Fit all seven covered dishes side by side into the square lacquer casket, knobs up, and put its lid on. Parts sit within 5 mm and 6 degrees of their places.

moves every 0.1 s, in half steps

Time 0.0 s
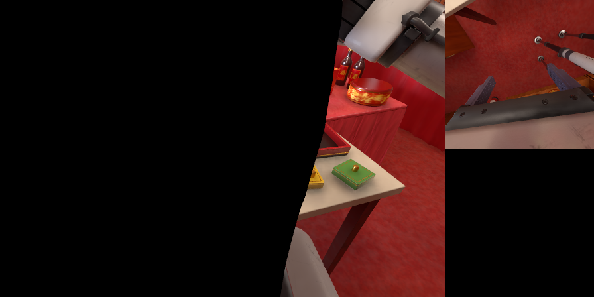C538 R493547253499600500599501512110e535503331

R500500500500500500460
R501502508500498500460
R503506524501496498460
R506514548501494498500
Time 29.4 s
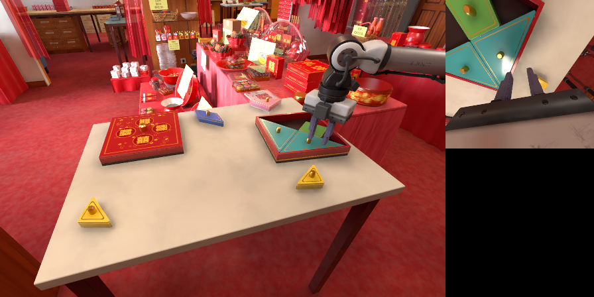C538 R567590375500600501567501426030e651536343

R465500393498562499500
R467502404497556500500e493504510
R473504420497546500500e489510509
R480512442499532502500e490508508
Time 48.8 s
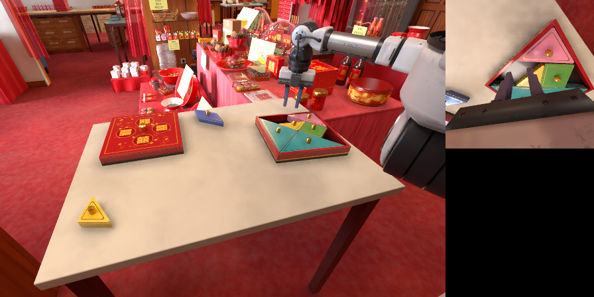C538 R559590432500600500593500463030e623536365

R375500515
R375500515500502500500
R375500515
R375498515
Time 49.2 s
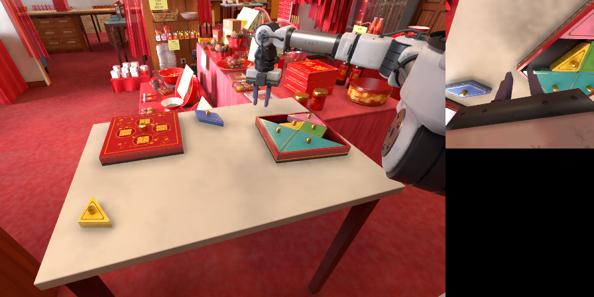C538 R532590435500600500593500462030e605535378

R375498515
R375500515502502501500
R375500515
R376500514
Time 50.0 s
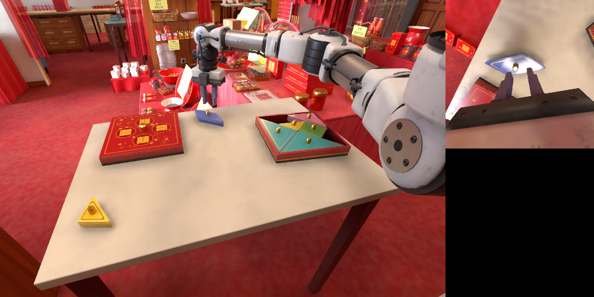C538 R488591440500600499592500460030e561535388

R481528503
R495522504
R500514500
R500506500
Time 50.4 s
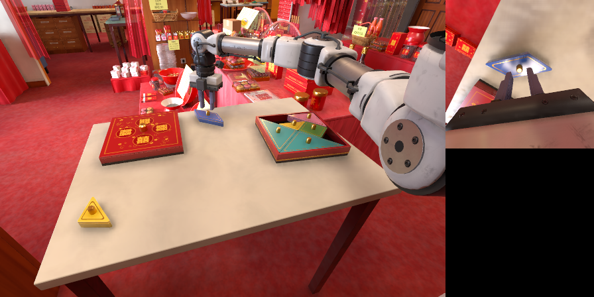C538 R486596441500600499592500460030e558537388

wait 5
R501500498
hold
hold
hold
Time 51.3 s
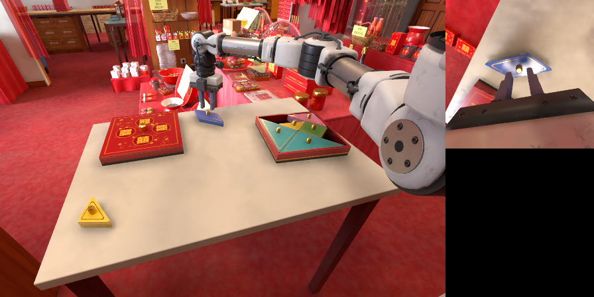C538 R486596441500600500592500460030e559537388

R502516501
R502532501
R502534501
R500522500
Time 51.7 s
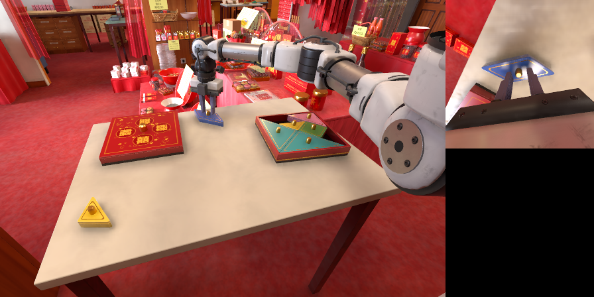C538 R486601441500600499592500460030e559540388

R500512500
hold
hold
R500498500501500498470
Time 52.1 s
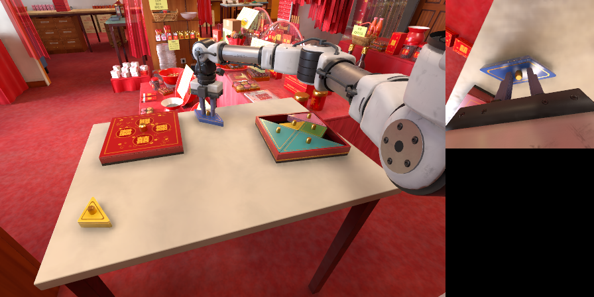C538 R486602441500600500592500460030e559541388

hold
R500500500
hold
hold
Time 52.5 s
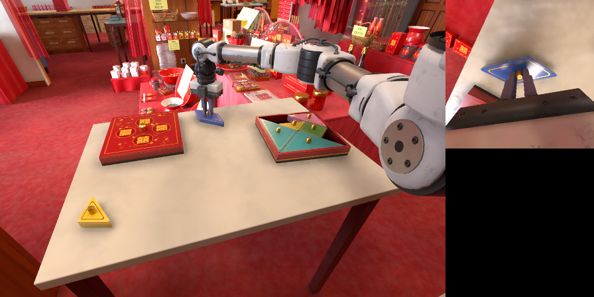C538 R486602441500600500592500460014e559540388

hold
hold
hold
R500474500
R503446500
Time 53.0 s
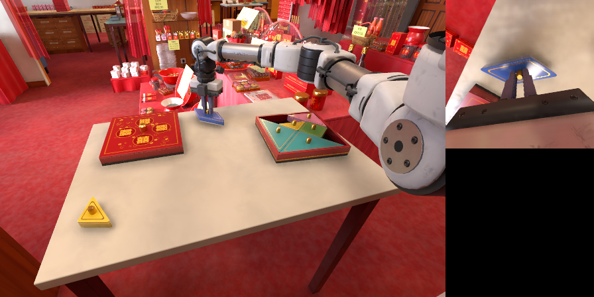C538 R486599441501600500592500460014e559539388

R517426497500496500500e519470501
R535424492500492500500
R561444489499486502500
R586466485499480502500
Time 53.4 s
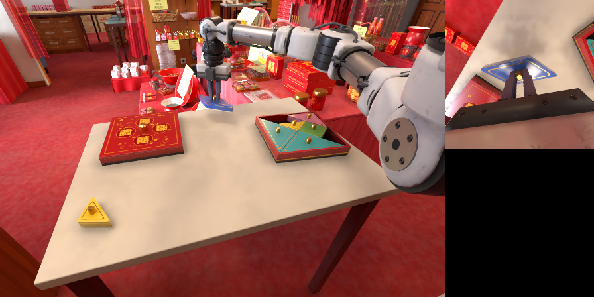C538 R494586440500600500594500466014e567533388

R611486480500476500500
R624494476498472499500
R629500475498470499500
R630500474498470499500
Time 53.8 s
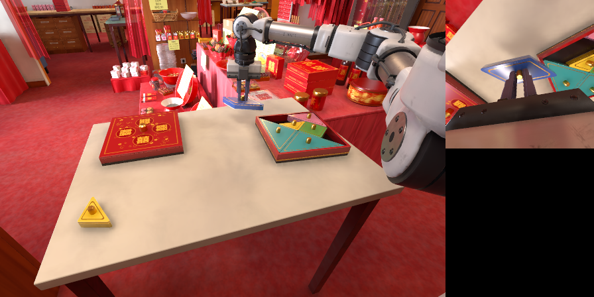C538 R522584434500600501599500488014e592532383

R632500475498472499500
R628500477497472500500e600514448
R614504480499474502500e589514445
R596508481500478500500e570510451
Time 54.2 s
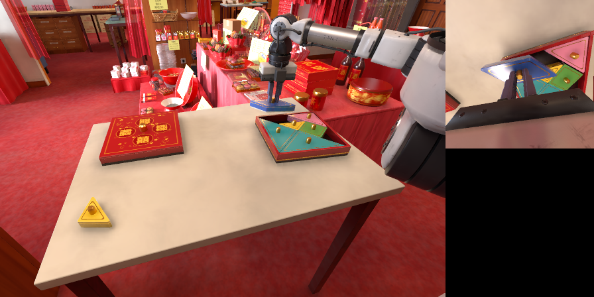C538 R548585429499600500600501508014e614534372

R569520485498484499500e546512466
R543528491498490499500
R521530498
R507524500
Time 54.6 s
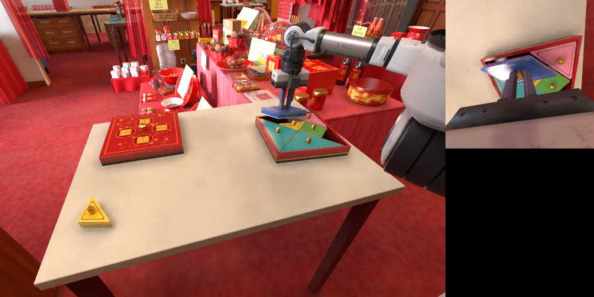C538 R556590428500600500599500514014e621537367

R500514500
hold
R500500500
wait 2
R498504499
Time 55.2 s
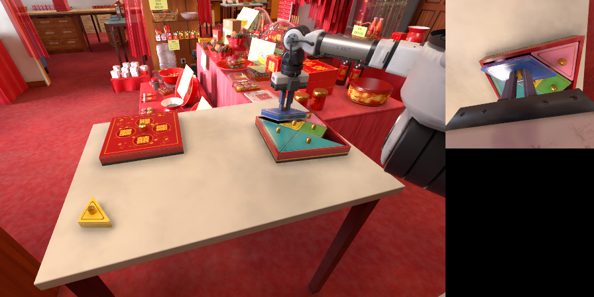C538 R556592428500600500599500514014e621538367

R500510497500498500500
R501516498
R500520500
R499524502
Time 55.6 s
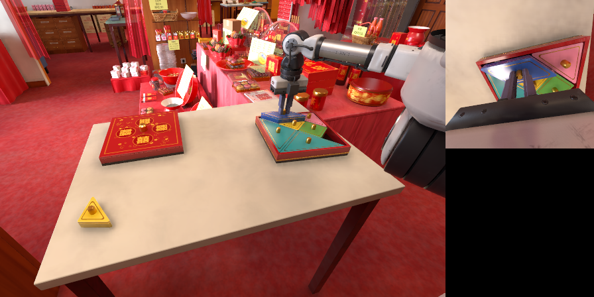C538 R556596428500600500599500515014e622539366

R498524499
R500520500
R500514500
R500510500
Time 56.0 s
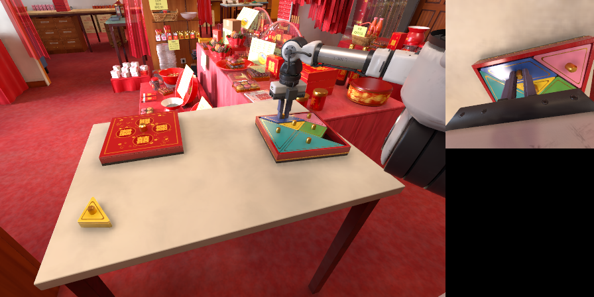C538 R556600428500600500599500515014e621542366

R500506500
hold
R500502500
hold
hold
R500502500500500500516
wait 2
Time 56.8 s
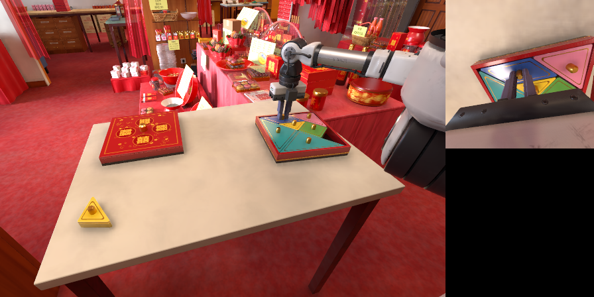C538 R556600428501600500599499515014e621542366

hold
hold
hold
hold
hold
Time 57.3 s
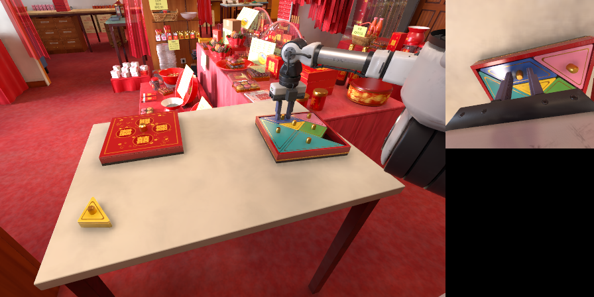C538 R556601428500600500599500515030e621542366

R500472500
R498448499
R488446489
R472464478
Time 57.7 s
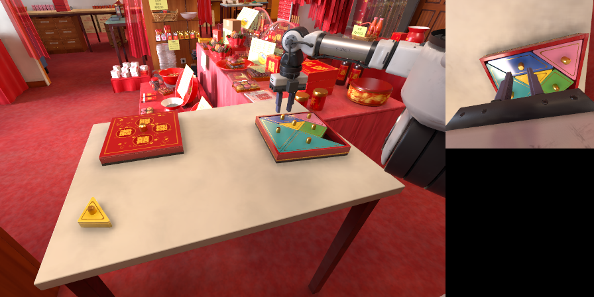C538 R554592426500600500599500515030e621538367

R452482464
R432494448500498500500
R415498433
R405500427500498500500
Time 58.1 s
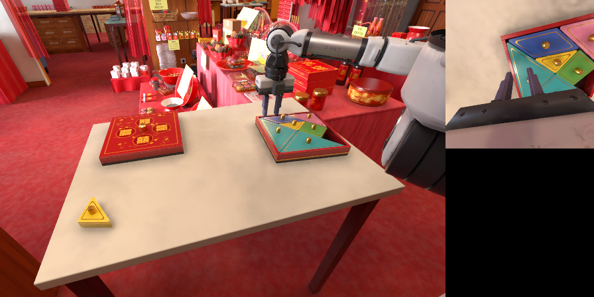C538 R541590416500600500599500516030e618536370

R400500423499498502500e456506532
R400500423499496502500e446508536
R400500423e437504539
R400500423500498500500
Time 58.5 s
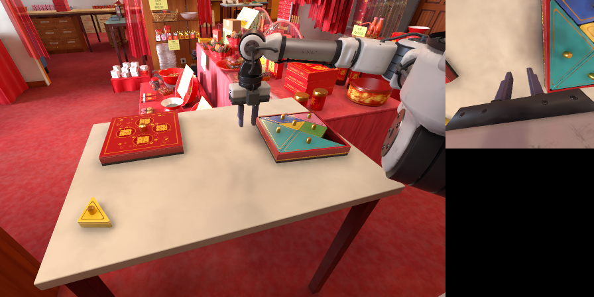C538 R517590398500600501598500518030e606537377

R400502423500498500500
R400502423
R400500423499498502500
R400500423499496502500
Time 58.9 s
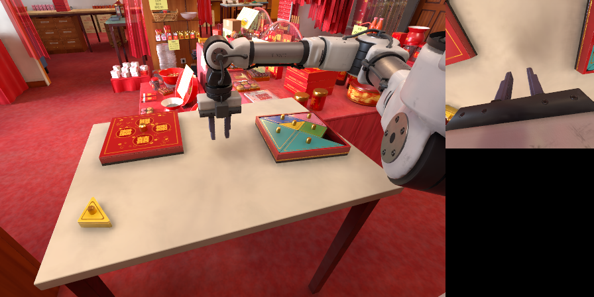C538 R498590383500600501598500519030e587536385

R400500423
R400500423500498500500e387502516
R400500423500498500500e382502508
R398500422e381502500
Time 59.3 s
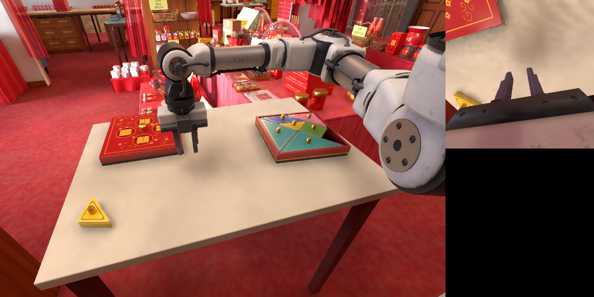C538 R473590364500600500598499521030e563535388

R400500423499496502500
R400500423
R400500423500498500500
R400500423500498500500
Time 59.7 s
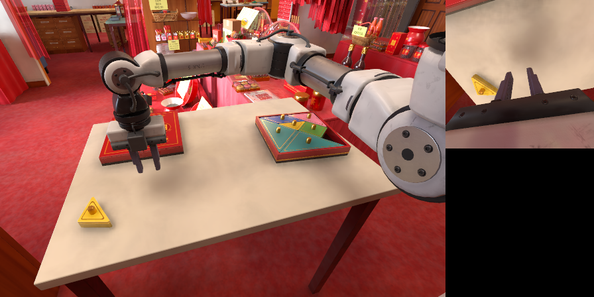C538 R452590348501600500597499523030e537535384

R400500423
R402500427500498503500
R412500434500496503500
R427502444
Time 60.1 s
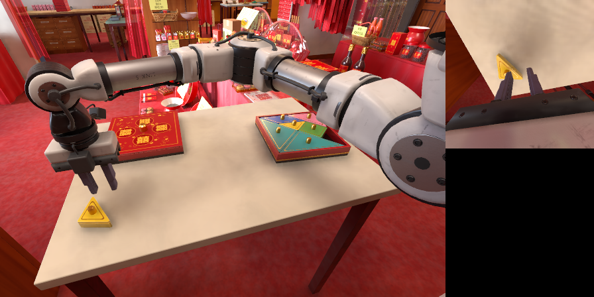C538 R432590332500600500597500525030e514534374

R447514461
R466524476
R484528489
R495522497
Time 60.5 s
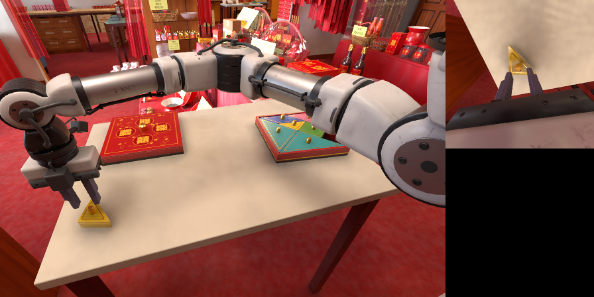C538 R425595327500600500597500525030e506536368

R499514502
hold
R500502500
hold
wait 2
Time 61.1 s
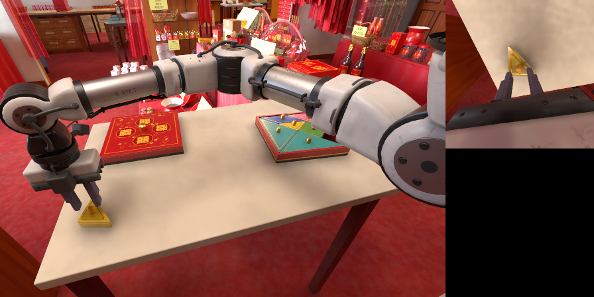C538 R425596328500600500597500525030e506537368

R499516502
R498530503
R499530502
R500522500
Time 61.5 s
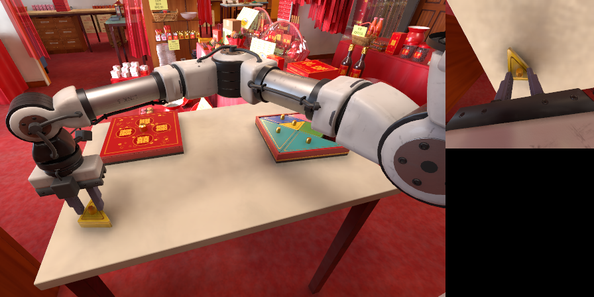C538 R425601328500600500597500525030e506539368

R500512500
hold
hold
R500500500500500500470
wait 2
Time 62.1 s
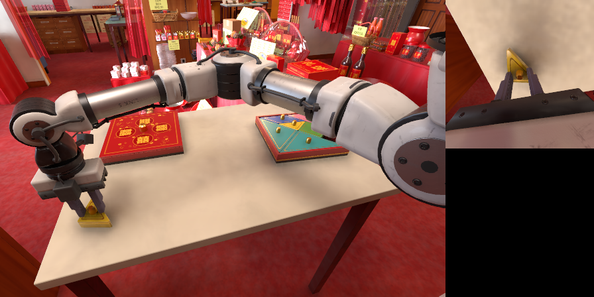C538 R425602328500600500597500525029e506540368

hold
hold
hold
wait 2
R500472500
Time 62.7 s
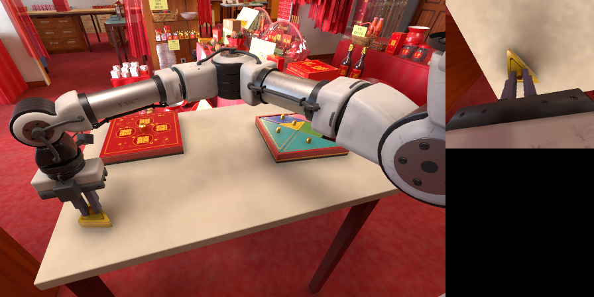C538 R425602328500600500597500525014e506540368

R502444501e500478503
R514428507
R532428513500504500500
R556444524500506500500
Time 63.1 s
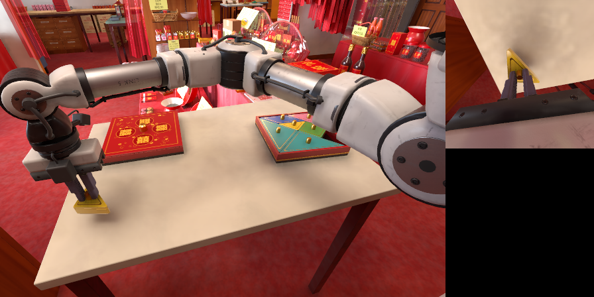C538 R428589329499600500597501524014e509534370

R581468534500508497500
R600486542500512497500
R612496549498514499500
R618500551500512500500e619508549
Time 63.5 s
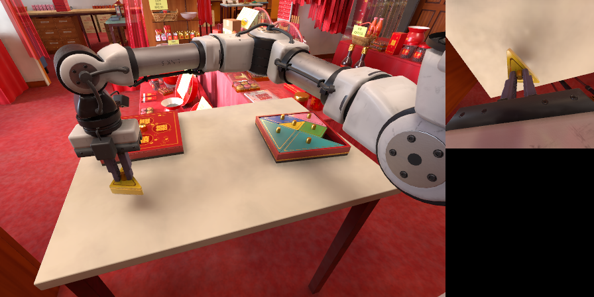C538 R448584338499600500599501516014e527531381

R619500549500512500500e623510540
R619500549500514497500e628506530
R618500551500514497500e632504521
R618500551500514497500e634504510
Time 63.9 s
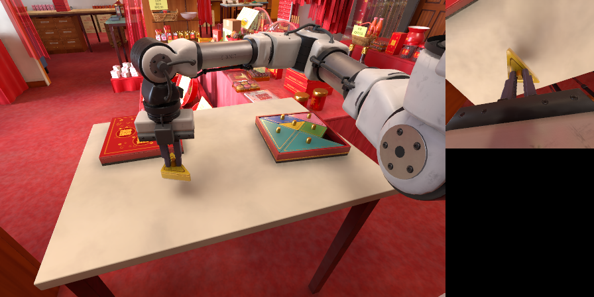C538 R474584349499600500600501507014e555533388

R618500551498512499500e638508498
R618502551498512499500e643514487
R618500551500514500500
R618500551501514498500
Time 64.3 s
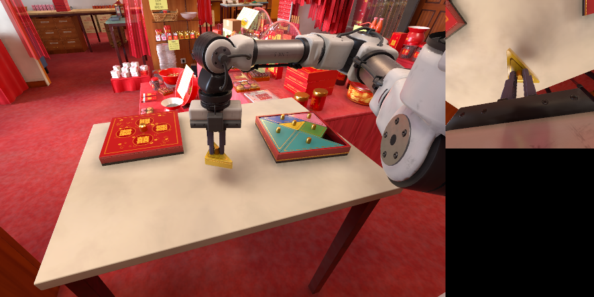C538 R499584360499600500600501497014e585535385

R618500551500514497500
R618500551498512499500
R618500551500512500500
R617500549500514500500
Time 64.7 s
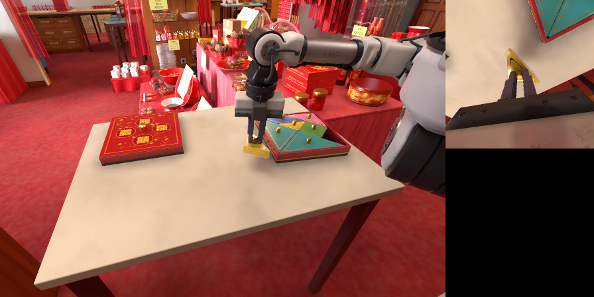C538 R525584370499600500599501487014e614537372

R617500549501514498500e601518414
R618500551501512498500e586518411
R618500551500512500500e580488407
R617500549500514500500e567464408
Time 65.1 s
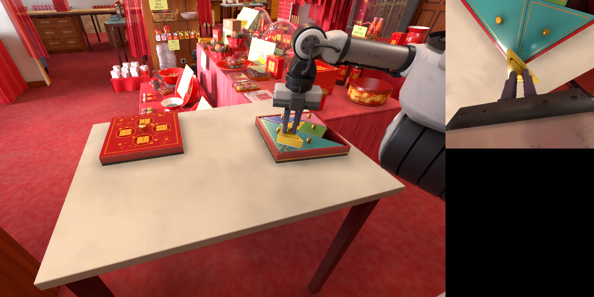C538 R550584381499600500598501478014e635538353

R617500549501514498500e554480416
R617500552501514498500e544496423
R615500551500512500500e535506432
R603502545500512500500
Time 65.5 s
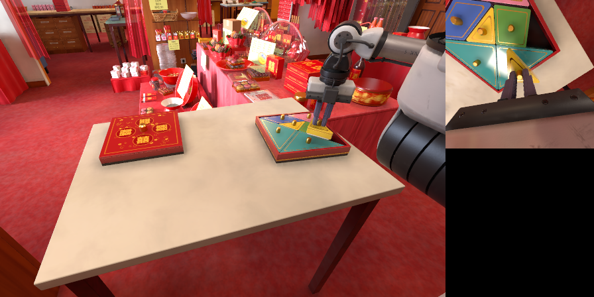C538 R575585392499600500595501468014e645536336

R584506537501510498500
R561520528501506498500
R539528517500504500500
R519528508
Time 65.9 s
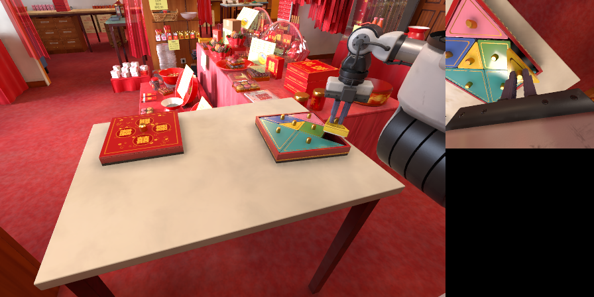C538 R590588398499600500593501463014e647539329

R506524502
R500514500
hold
R500500500
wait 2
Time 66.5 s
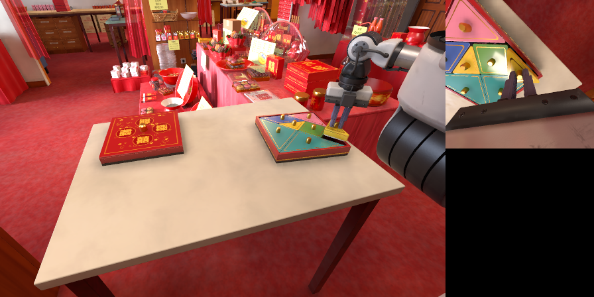C538 R590592398500600500593500463014e648540329

R498506499
R498512499
R500516500
R500520500
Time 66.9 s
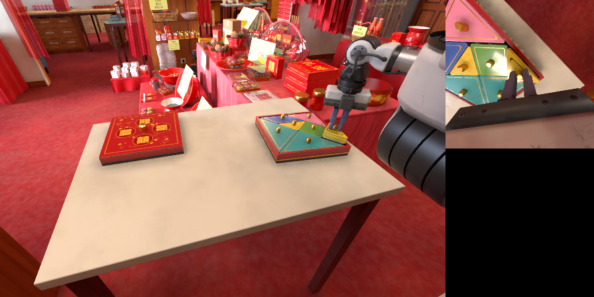C538 R590594398500600500593500463014e648541329

R500524500
R500524500
R500520500
R500516500
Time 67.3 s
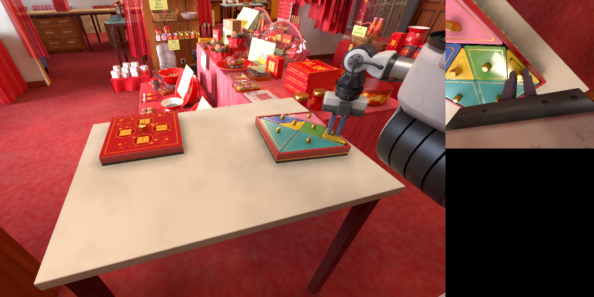C538 R590599398500600500593500463014e648543329

R500510500
R500506500
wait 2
R500500500
hold
R500500500500500500516
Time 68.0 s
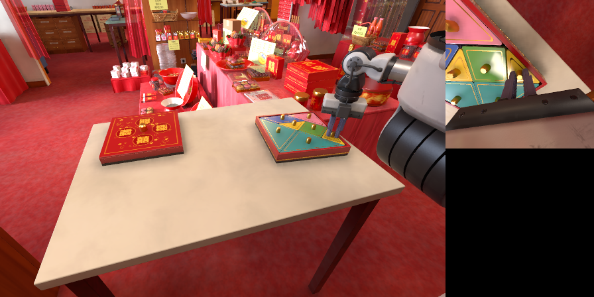C538 R590600398500600500593500463014e647544329

hold
hold
hold
hold
hold
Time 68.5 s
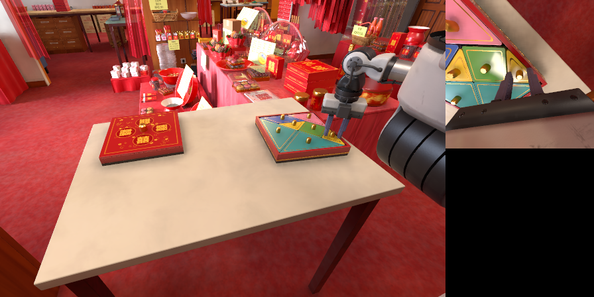C538 R590600398500600500593500463030e647544329

R500474500500500500512
R497448500
R483446500
R464460502
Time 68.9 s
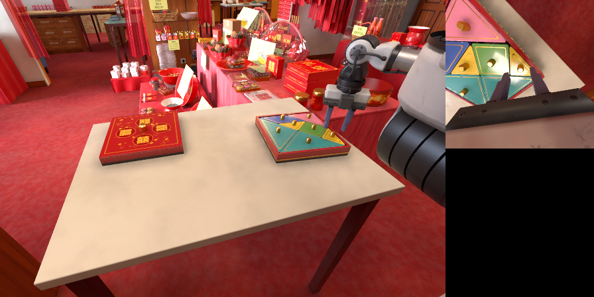C538 R590593398500600500593501463042e647540330

R435480506
R408494509e469500569
R387500509500498500500e454502587
R374500510e439498599
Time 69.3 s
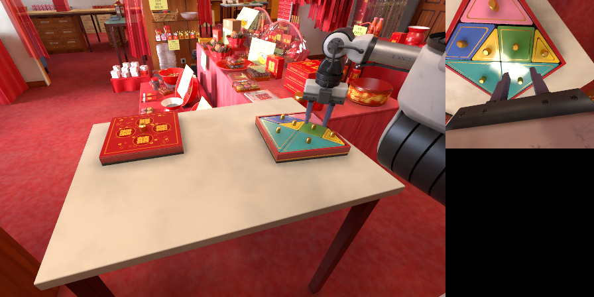C538 R571590400500600500593500463042e641539344

R368500511500498500500e430494600
R367500512500496500500e419494599
R367500512e410496594
R366500511e402496588
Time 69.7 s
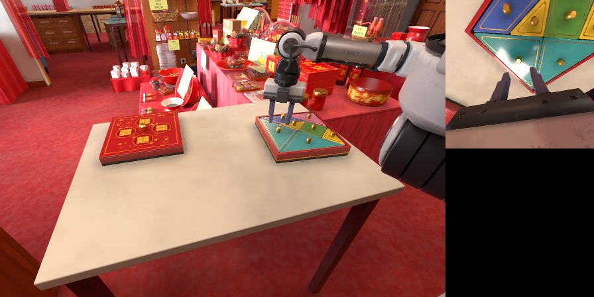C538 R542589402500600500594500465042e623537365

R367502510502498501500e396500579
R367500512
R367500512500498500500
R367500512500496500500
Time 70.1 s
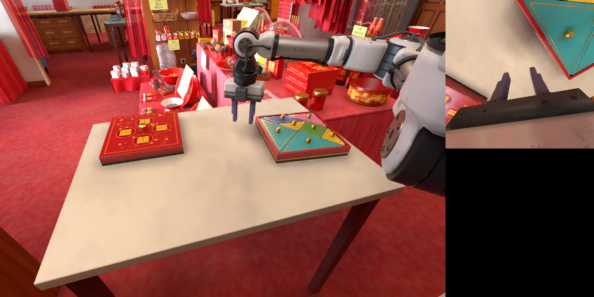C538 R513590405500600500594499466042e599536381

R368500511
R368500511502498501500
R367500512502498501500
R366500514502498501500
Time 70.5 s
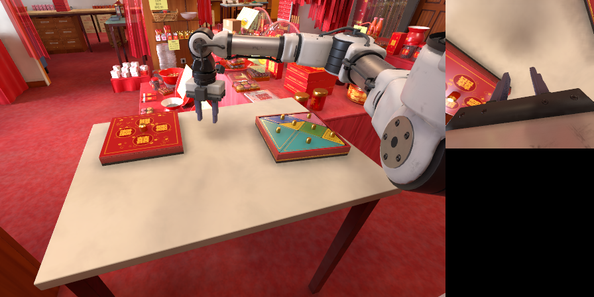C538 R484590407501600500595499468042e571535388

R368500515502498501500
R369500513502498501500
R366500514502496501500
R369500513
